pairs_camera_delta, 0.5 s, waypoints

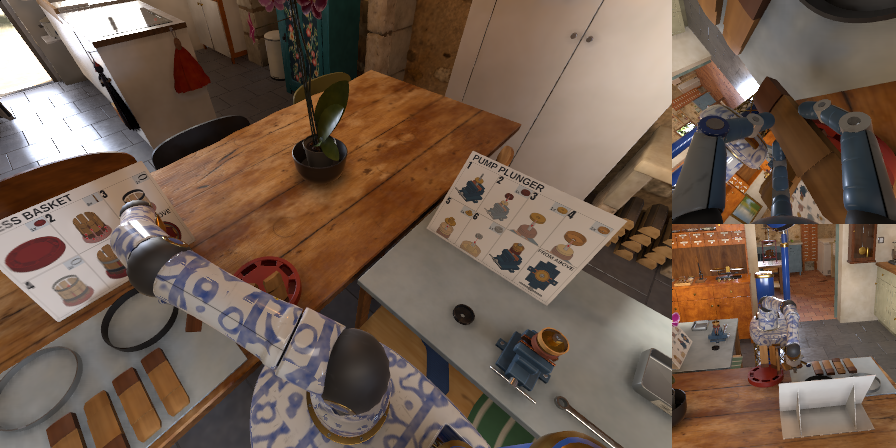R -374 199 747, 44 88 18, 43 -39 81, 38, tips 0 -20 141, 30 9 145, -28 9 145. Base. Camera 1585, 0 -65 -76

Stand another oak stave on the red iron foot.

position x=+10 y=-51 z=+22 rotation rx=+20.3 ry=+29.7 rz=+9.1 grip=-15 thumb thumb_x=+0 thumb_y=+1 thumb_z=+0 index index_x=-21 index_y=-4 index_z=-7 middle middle_x=+20 middle_y=-4 middle_z=-7 | base forward=+0 left=+0 turn_left=+0.0
